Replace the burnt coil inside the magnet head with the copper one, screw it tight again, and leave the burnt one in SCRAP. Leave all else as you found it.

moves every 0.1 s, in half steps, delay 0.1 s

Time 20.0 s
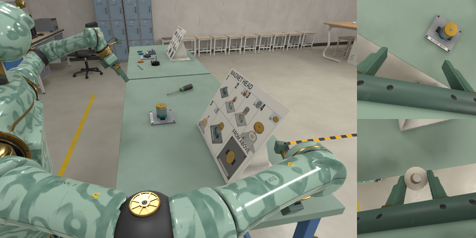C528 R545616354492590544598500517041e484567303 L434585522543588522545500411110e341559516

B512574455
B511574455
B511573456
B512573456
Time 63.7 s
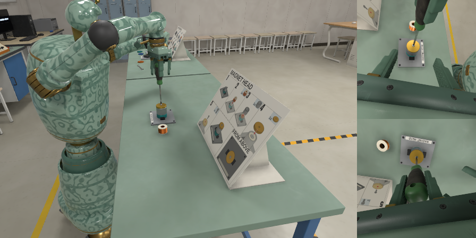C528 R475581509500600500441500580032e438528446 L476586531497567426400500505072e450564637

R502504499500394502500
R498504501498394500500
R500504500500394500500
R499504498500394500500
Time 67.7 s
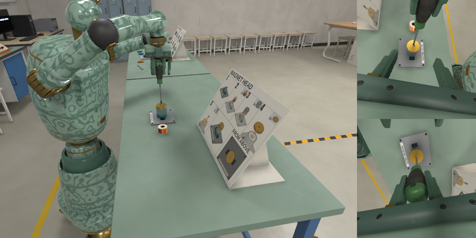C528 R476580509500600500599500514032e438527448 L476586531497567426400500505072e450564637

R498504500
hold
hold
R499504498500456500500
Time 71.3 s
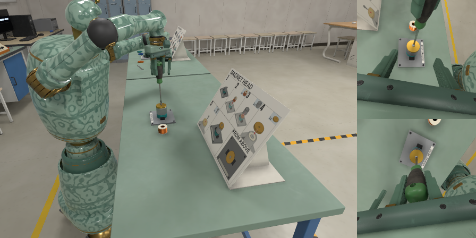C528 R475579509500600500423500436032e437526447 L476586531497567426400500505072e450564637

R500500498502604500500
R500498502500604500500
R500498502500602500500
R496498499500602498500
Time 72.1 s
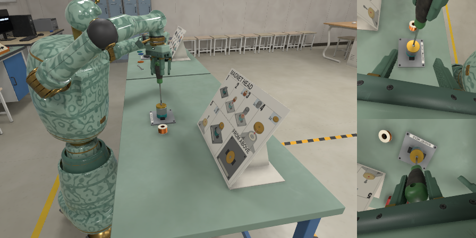C528 R475579509500600500437500577032e438527447 L476586531497567426400500505072e450564637

R496498499500602498500
R496500499500602498500
R500500502500604500500
R500498502500604500500
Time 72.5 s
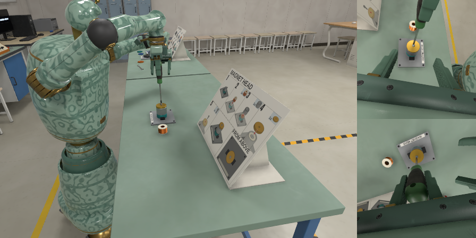C528 R475579509500600500510500600032e438527447 L476586531497567426400500505072e450564637

R500498500500602500500
R500498500500602500500e495494503
R498498500500604500500
R496498501500604498500
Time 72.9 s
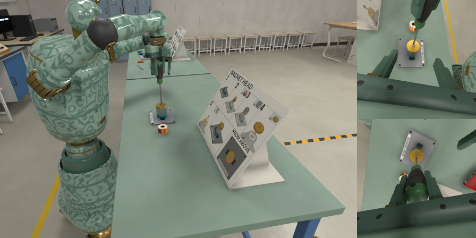C528 R476579509500600500577500563032e437526447 L476586531497567426400500505072e450564637

R498500501500594498500
R500506500500558500500
R500512500
R498508500500504500500
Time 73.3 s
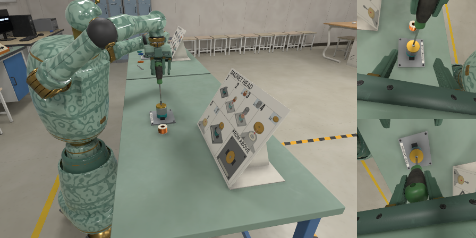C528 R475580509500600500599500513032e437526447 L476586531497567426400500505072e450564637

hold
hold
hold
R499504498500456500500
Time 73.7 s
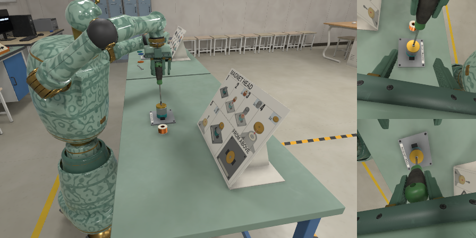C528 R475580509500600500599500512032e438527447 L476586531497567426400500505072e450564637

R500504498500410502500
R500504500498394501500
R498504500498394500500
R499504498500394500500
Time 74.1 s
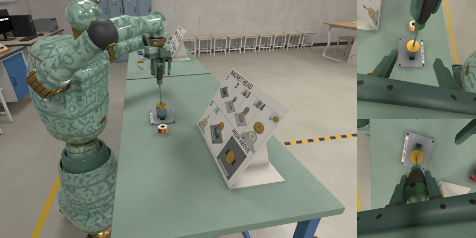C528 R475580509500600500574500568032e438527447 L476586531497567426400500505072e450564637

R499504498500394500500
R498504500498394500500
R498504500498394500500
R499504496500394500500
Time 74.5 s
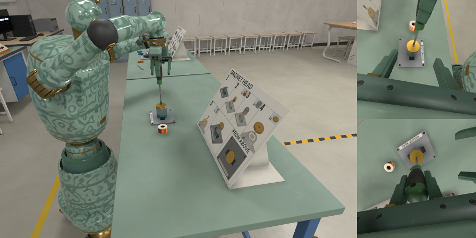C528 R475580509500600500504500600032e438527447 L476586531497567426400500505072e450564637

R499504498500394500500
R498504500498392500500
R500504500498394500500
R502504500498394501500
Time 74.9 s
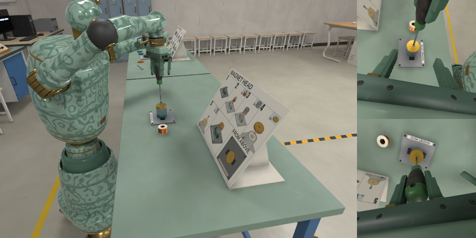C528 R475580509500600500431500573032e438527446 L476586531497567426400500505072e450564637

R502504499500394502500
R500504498500392500500
R500504500500394500500
R500504498500396500500
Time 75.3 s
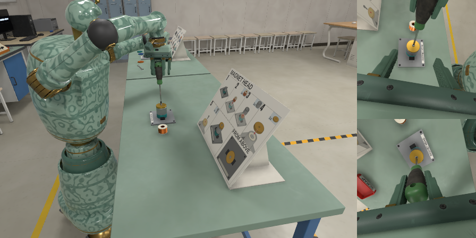C528 R475580509500600500400500503032e438527447 L476586531497567426400500505072e450564637

R500504498500394500500
R498504500500394500500
R498504501498392500500
R498504501498392500500
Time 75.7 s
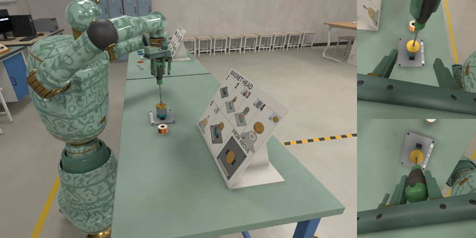C528 R476580509500600501428501431032e438527446 L476586531497567426400500505072e450564637

R500504502498394501500
R500504502498394501500
R500504500500400502500
R496498499500438500500
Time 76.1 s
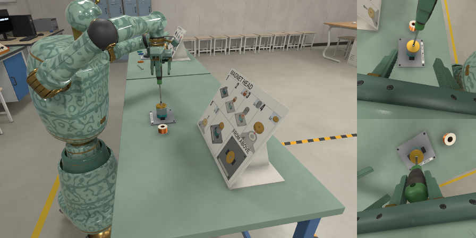C528 R476580509500600500498500400032e438527447 L476586531497567426400500505072e450564637

R499492498500478500500
R498490500
R498494500
hold
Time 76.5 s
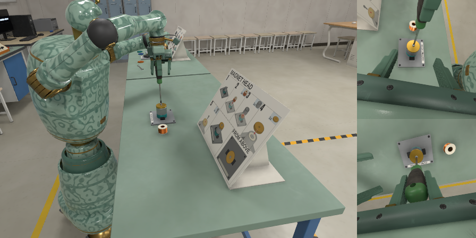C528 R475579509500600500516500401032e437527447 L476586531497567426400500505072e450564637

hold
R500480498
R500464492501500496500
R508472467503500488500
R515490438505500479500 L499500498502500500500
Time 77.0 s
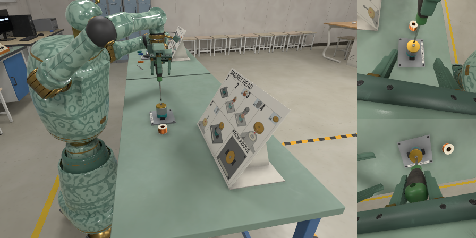C528 R476575508501600500516500401032e436525447 L476586531497567426400500505072e450564637

R521504415509500473500 L498508489508500500500e512486486
R521510406510500469500 L498518481519500498500
R521512406508500469500 L497530470532500497500
R523512407508500469500 L496540464540500497500
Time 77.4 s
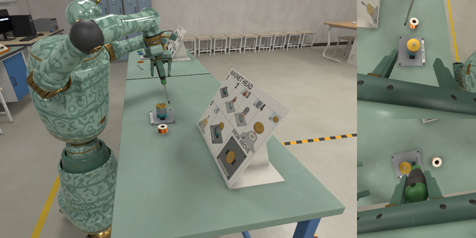C528 R480575491521598506516503401032e430527427 L476588529497572431400500505072e453561634

R524512403510500469500 L498544458544500498500
R524512403510500469500 L496544456548500497500
R519512404508500467500 L496544456550500496500
R519512406508500467500 L498544458548498497500
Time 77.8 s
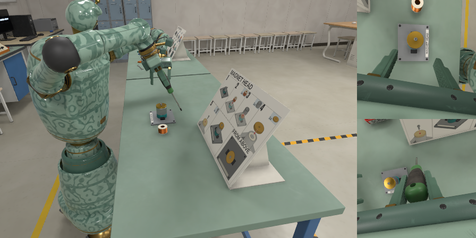C528 R486578470543589513517506402032e418535406 L476598520498591458400500505072e465553614

R521510406510500469500 L497540462544498496500
R523510405510500469500 L496534466540500497500
R520510408508500469500 L496524474530500497500
R516508417507500471500 L498516483519500498500
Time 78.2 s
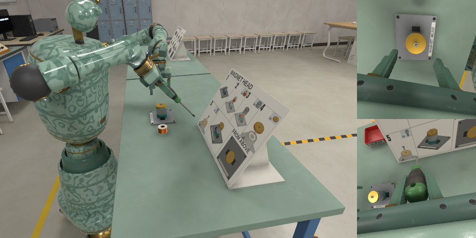C528 R491581449563575519519508402032e403549391 L475607511499600491400500504072e470544588

R512502441505502479500 L499506494511500498500
R510500459503502486500
R505500479502500492500
R499500494501500496500 L498500501
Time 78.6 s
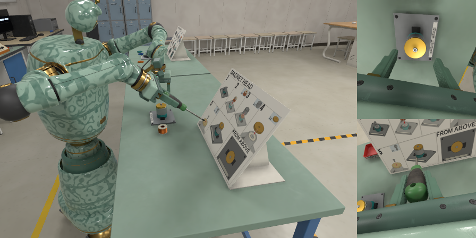C528 R495582435575563521520509403032e392557386 L475609509500600500400500504072e470543580

hold
hold
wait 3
R500496502
hold
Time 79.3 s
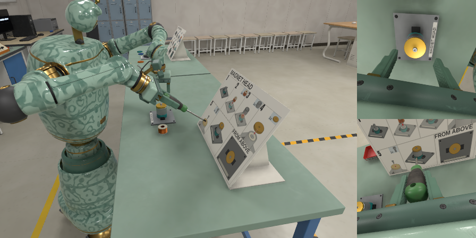C528 R495583434576561522520509403032e391558385 L475609509500600500400500504072e470543580

R498498501
hold
hold
L502520499
L505542497
